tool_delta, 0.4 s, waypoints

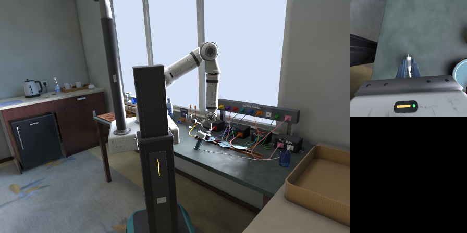R 106 598 1230, -38 92 7, 45 12 89, 12. Base. Camera 615, -2 30 95, 100 6 0

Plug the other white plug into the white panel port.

R508499473500500500488
